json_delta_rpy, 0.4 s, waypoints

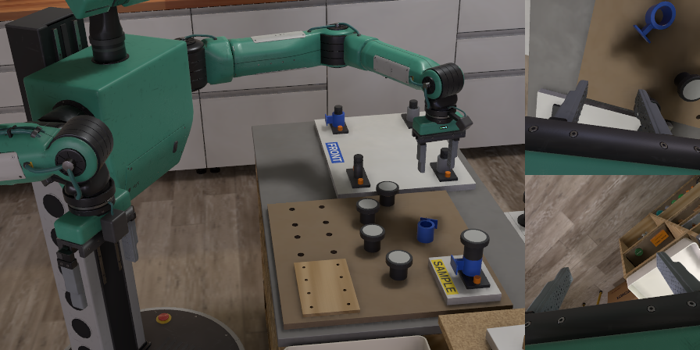R 424 -511 331, 0 0 -100, 0 100 0, 110. L 694 334 148, 0 0 -100, -78 -63 0, 62. Base. Camera 1037 -1128 942, -42 77 -48, 89 46 -5

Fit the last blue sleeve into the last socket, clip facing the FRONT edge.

{"right": {"position": {"x": 0.1, "y": -0.7, "z": -0.4}, "rotation": {"roll": 0.0, "pitch": -0.1, "yaw": 0.0}}, "left": {"position": {"x": 13.8, "y": -100.9, "z": -35.2}, "rotation": {"roll": -0.4, "pitch": 0.0, "yaw": -26.6}}, "base": {"forward": 0.1, "left": 0.0, "turn_left": 0.0}}
